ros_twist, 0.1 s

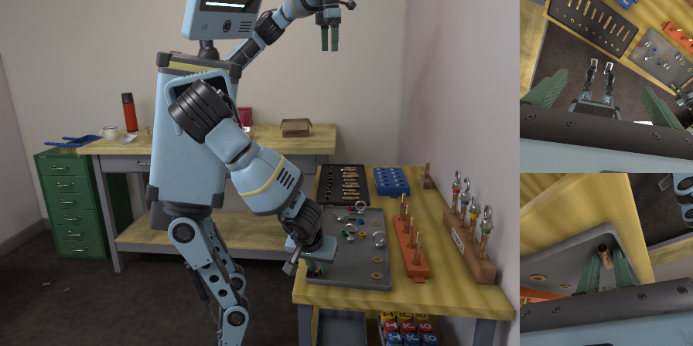R 275 -506 20, 26 42 -87, -85 53 0, 21. L 453 26 536, 1 0 -100, 0 -100 0, 110. Base. Camera 71 -1334 558, 8 95 -31, 99 -10 -6

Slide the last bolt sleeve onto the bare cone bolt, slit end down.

right_twist: {linear: {x: 0.000, y: 0.000, z: 0.000}, angular: {x: 0.00, y: 0.00, z: 0.00}}
right_gripper: {position: 0.013}
left_twist: {linear: {x: 0.000, y: 0.000, z: 0.000}, angular: {x: 0.00, y: 0.00, z: 0.00}}
left_gripper: {position: 0.110}
cmd_vel: {linear: {x: 0.000, y: 0.000}, angular: {z: 0.00}}
